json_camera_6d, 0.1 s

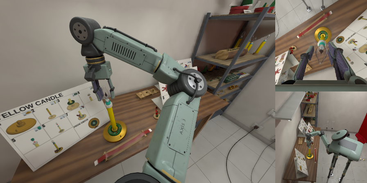R -144 16 422, 5 82 56, -100 2 6, 44. Base. Camera 1342, 0 -81 -59
{"arm": {"position": [-0.144, 0.016, 0.422], "rotation": [-0.037, 0.565, -0.824, -0.998, 0.017, 0.056], "gripper": 0.044}, "base": [0.000, 0.000, 0.000]}

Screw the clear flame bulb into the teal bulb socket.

{"arm": {"position": [-0.144, 0.016, 0.422], "rotation": [0.413, 0.493, -0.766, -0.909, 0.271, -0.315], "gripper": 0.045}, "base": [0.000, 0.000, 0.000]}
